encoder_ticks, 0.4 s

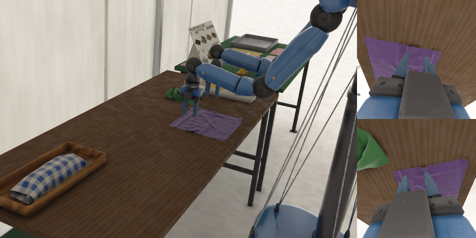R joints -15 26 77 0 -102 107, 573 -88 894, 0 0 -100, -100 4 0, 42. L joints -2 25 78 0 -103 89, 583 203 892, 0 0 -100, 100 -4 0, 42. Torso joints 732. Base. Camera -20 1900 1632, 33 -86 -40, -92 -39 7
1883,2340,2923,2049,882,3260,42,2031,2328,2937,2045,878,3064,42,732,0,0,2048

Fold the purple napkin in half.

1883,2313,2970,2043,860,3258,42,2039,2304,2978,2044,858,3056,42,732,0,0,2048
